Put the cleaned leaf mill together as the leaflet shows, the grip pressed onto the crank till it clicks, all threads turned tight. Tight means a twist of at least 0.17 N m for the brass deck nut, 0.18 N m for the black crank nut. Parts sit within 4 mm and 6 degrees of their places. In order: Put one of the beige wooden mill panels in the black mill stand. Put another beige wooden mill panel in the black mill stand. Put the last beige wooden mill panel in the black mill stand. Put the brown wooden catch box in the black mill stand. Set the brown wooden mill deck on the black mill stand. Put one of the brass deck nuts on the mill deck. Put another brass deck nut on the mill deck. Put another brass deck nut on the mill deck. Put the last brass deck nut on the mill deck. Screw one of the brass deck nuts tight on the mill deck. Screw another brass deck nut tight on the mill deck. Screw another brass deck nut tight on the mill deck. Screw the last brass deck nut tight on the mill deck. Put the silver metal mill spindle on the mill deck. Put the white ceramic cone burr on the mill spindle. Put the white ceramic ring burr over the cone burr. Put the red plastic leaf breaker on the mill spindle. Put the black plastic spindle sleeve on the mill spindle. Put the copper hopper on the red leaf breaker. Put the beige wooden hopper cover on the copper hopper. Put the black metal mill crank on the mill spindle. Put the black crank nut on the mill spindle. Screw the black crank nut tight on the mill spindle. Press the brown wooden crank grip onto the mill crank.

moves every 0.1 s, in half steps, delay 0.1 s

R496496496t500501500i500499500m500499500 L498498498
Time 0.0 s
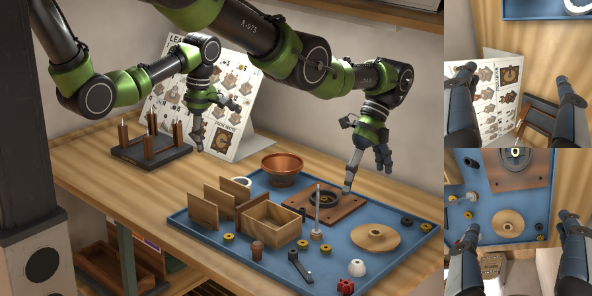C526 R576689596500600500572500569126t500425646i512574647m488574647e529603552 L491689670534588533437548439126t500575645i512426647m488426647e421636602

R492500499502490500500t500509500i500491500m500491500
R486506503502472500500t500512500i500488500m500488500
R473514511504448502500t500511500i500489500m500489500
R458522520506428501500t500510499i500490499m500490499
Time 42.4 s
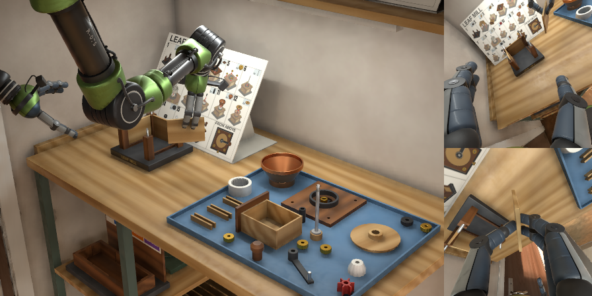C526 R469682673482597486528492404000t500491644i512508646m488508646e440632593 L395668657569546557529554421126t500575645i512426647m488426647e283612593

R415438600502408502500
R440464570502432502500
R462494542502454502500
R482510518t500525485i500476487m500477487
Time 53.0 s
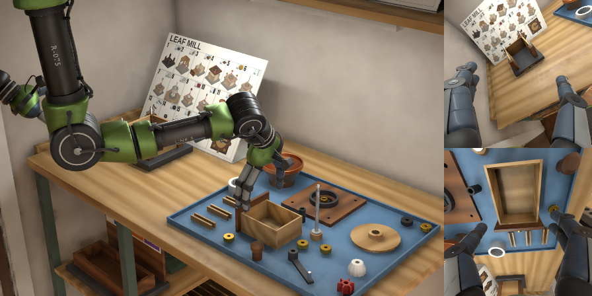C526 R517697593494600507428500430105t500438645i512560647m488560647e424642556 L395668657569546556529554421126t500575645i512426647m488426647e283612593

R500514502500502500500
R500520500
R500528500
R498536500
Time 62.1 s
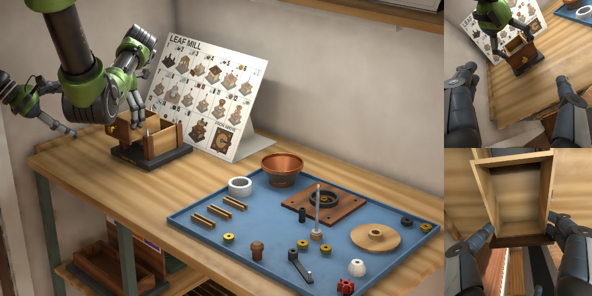C526 R428687683495600494572500430082t500453645i512552647m488552646e427635589 L395668658569546556529554421126t500575645i512426647m488426647e283612593

R500552496
R500558496
R500560498
R500558498
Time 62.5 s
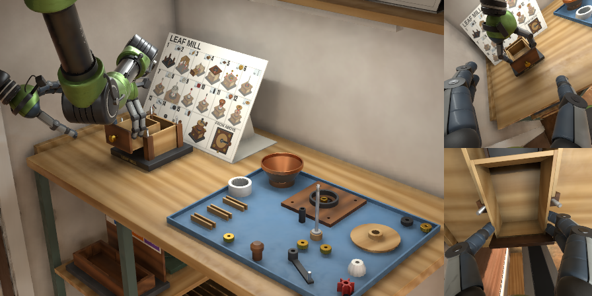C526 R428696683495600494572500430082t500453645i512552647m488552646e427635589 L395668658569546556529554421126t500575645i512426647m488426647e283612593

R500548498
R500534498
R500520498
hold
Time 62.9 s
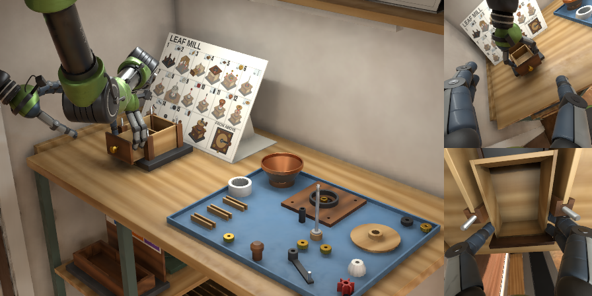C526 R428702683495600494572500430082t500453645i512552647m488552646e427635590 L395668658569546556529554421126t500575645i512426647m488426647e283612593

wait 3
Rt500517499i500485500m500485500
Rt500501500i500500501m500500501
Rt500499500i500501500m500501500
Rt500498500i500503500m500503500
Rt500497500i500503500m500503500
Rt500490500i500507500m500506500
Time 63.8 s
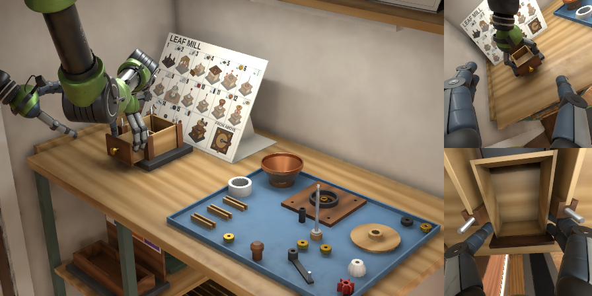C526 R428703683495600494571500430089t500449645i512556647m488556647e427635590 L395668658569546556529554421126t500575645i512426647m488426647e283612593

Ri500507500m500504500
Rt500494500i500506499m500500499
Rt500499500i500504499m500498500
hold
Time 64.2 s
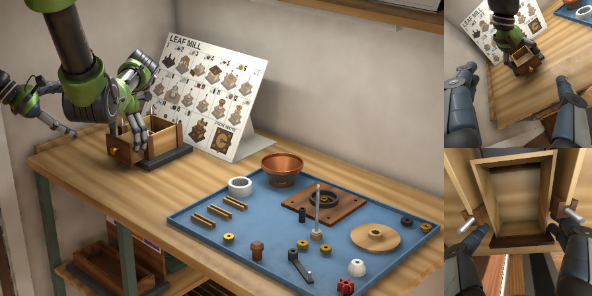C526 R428703683495600494571500430101t500442645i512562646m488557646e427635590 L395668658569546556529554421126t500575645i512426647m488426647e283612593

hold
R500498498i500501500
R500484498i500499500
R500462498
R498434498500502500500t500510501i500491501m500492500
R494410501500504500500t500512501i500487501m500488500
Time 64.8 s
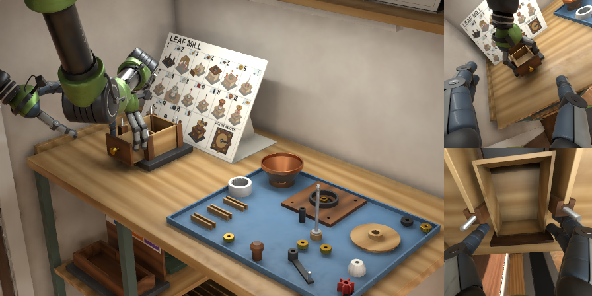C526 R428700683495600494571500430100t500442645i512562646m488556647e426635590 L395668658569546556529554421126t500575645i512426647m488426647e283612593

R480406484502508498500t500506500i500487500m500490500
R463418451504512496500t500504500i500489500m500495500
R451466430505516493500t500504500i500499500m500497500
R451528432507516493500t500516498i500493500m500489499
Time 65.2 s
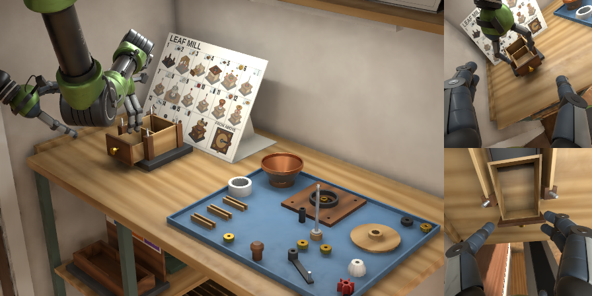C526 R425687680496600496568500427078t500452646i512547647m488546647e424638582 L395669658569546556529554421126t500575645i512426647m488426647e283612593

R463572451507514493500t500504500i500497500m500497500
R477586474505510493500t500497500i500498500m500502500
R491570489
hold
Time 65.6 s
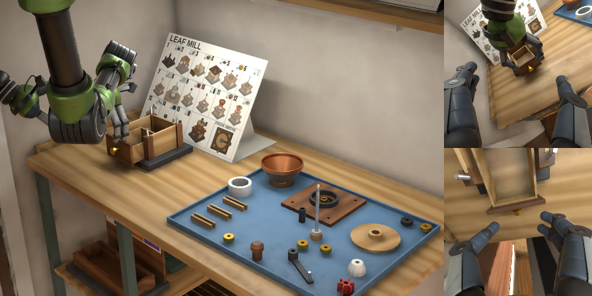C526 R419696673499600499563500422070t500457645i512545647m488543647e421640574 L395668657569546556529554421126t500575645i512426647m488426647e283612593

R500520500
hold
R500502498
hold
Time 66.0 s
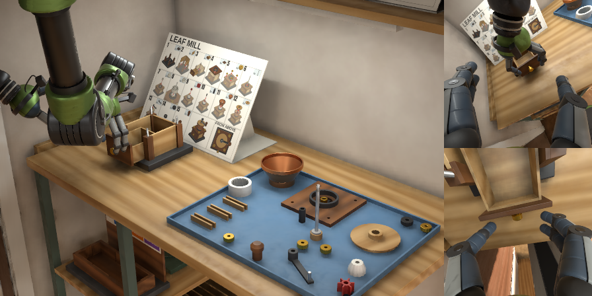C526 R419700673500600500562500422074t500454645i512545647m488545647e421640573 L395668658569546556529554421126t500575645i512426647m488426647e283612593

hold
R502502500
R502502502
R504502504
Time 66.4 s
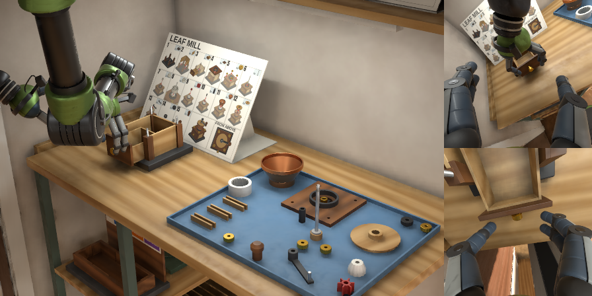C526 R419700673500600500562500422074t500454645i512545647m488545647e421640574 L395668657569546556529554421126t500575645i512426647m488426647e283612593

R507502505
R515500513
R522500522
R529498527
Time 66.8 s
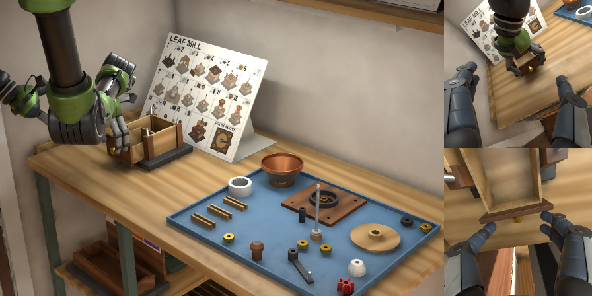C526 R420700674500600500562500422074t500454645i512545647m488545647e422640576 L395668657569546556529554421126t500575645i512426647m488426647e283612593

R531498531
R531500531
R531498531
R525500526
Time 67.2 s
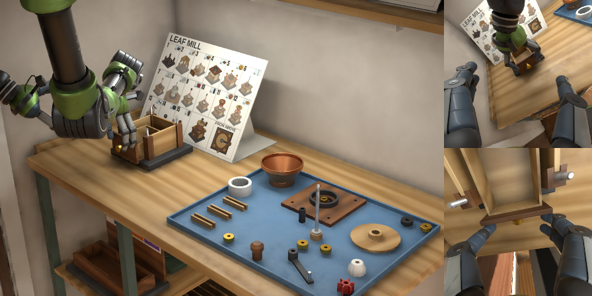C526 R425700679500600500562500422074t500454645i512545647m488545647e424638581 L395668658569546556529554421126t500575645i512426647m488426647e283612593

R520498518
hold
hold
hold
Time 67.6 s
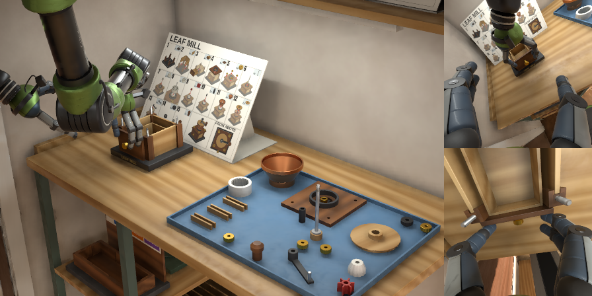C526 R428700683500600500562500422074t500454645i512545647m488545647e425637584 L395668658569546556529554421126t500575645i512426647m488426647e283612593

hold
R497478494
R495454490t500495500i500504500m500504500
R498430478502504500500t500494500
R509418465504508500500t500496500
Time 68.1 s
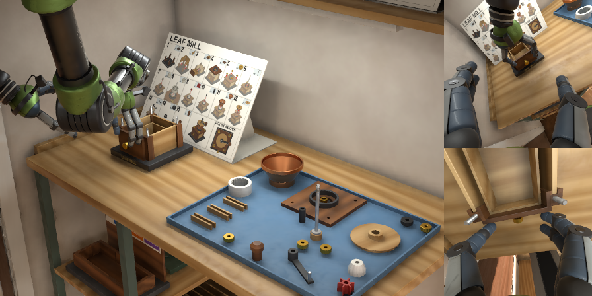C526 R427696682500600500562500422078t500452646i512547647m488546647e424638582 L395668658569546556529554421126t500575645i512426647m488426647e283612593

R543420442506516499500t500499500
R579434420508522497500
R612454405510528497500
R631474399510532497500
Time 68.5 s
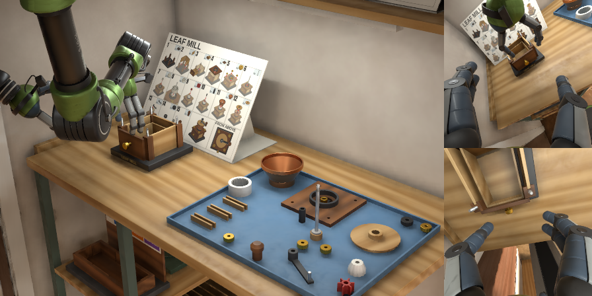C526 R434685674501600504556503417082t500449646i512549647m488548647e424641572 L395668658569546556529554421126t500575645i512426647m488426647e283612593

R641490400510534497500
R646502404508536495500
R646512410508536495500
R649520414505538493500
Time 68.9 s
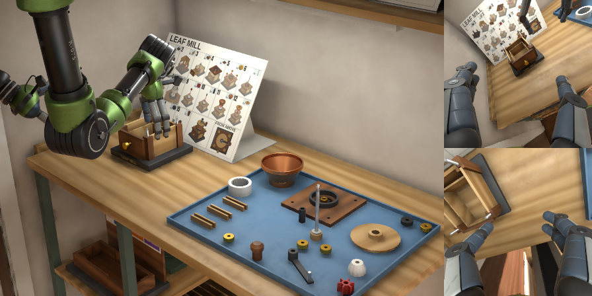C526 R456683659503600509540507408082t500449646i512549647m488548647e423642561 L395668657569546556529554421126t500575645i512426647m488426647e283612593

R651524417503540494500
R653528419502540496500
R655530423502540496500
R658532427502540498500
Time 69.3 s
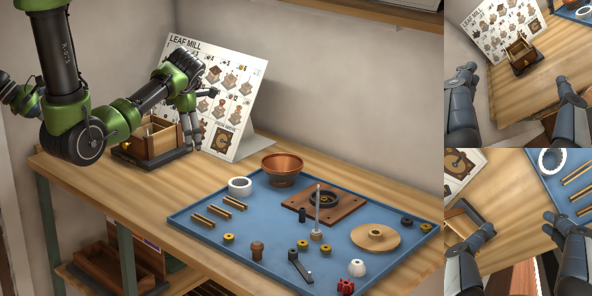C526 R480686646507599510520509402082t500449646i512549647m488548647e423642559 L395668657569546556529554421126t500575645i512426647m488426647e283612593

R658534429500542498500
R660536431498542500500
R661536435496542500500
R663536438496542502500
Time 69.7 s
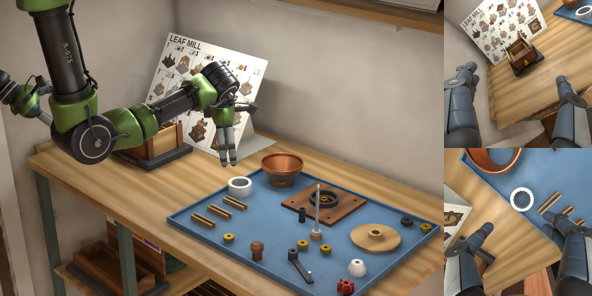C526 R504692635509599509498509400082t500449646i512549647m488548647e431641563 L395668657569546556529554421126t500575645i512426647m488426647e283612593

R663534440494542505500
R665532444495544507500
R666530446495544509500
R664528450495544509500
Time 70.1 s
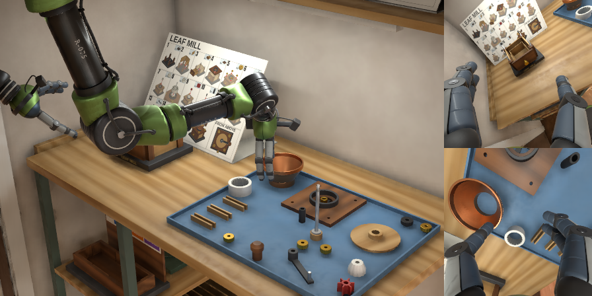C526 R529697626507600504475506403082t500449646i512549647m488548647e447637568 L395668657569546556529554421126t500575645i512426647m488426647e283612593

R653526457495540511500
R631526465495536511500
R592532475497526508500
R551538485
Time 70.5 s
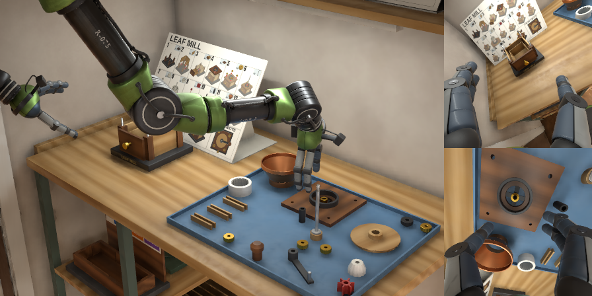C526 R552702620501600501455501411082t500449646i512549647m488548647e467627573 L396668657569546556529554421126t500575645i512426647m488426647e283612593

R521532492498508500500
hold
R500506500
hold
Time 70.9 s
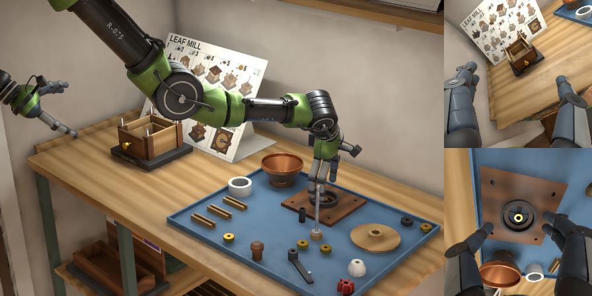C526 R557707618500600500451500413082t500449646i512549647m488548647e471624574 L396668657569546556529554421126t500575645i512426647m488426647e283612593

hold
hold
hold
hold
R496498500
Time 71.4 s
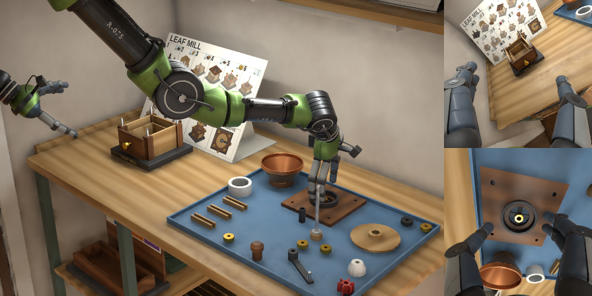C526 R557707618500600500451500413082t500449646i512549647m488548647e471624574 L396668657569546556529554421126t500575645i512426647m488426647e283612593

hold
R496498502
hold
hold
hold
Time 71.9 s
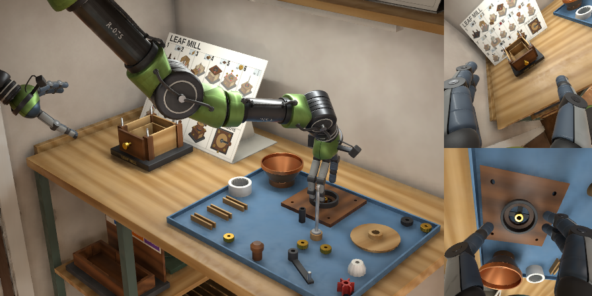C526 R557707619500600500451500413082t500449646i512549647m488548647e471624574 L396668657569546556529554421126t500575645i512426647m488426647e283612593

hold
R496502496
R496508496
R496512496
R498512498
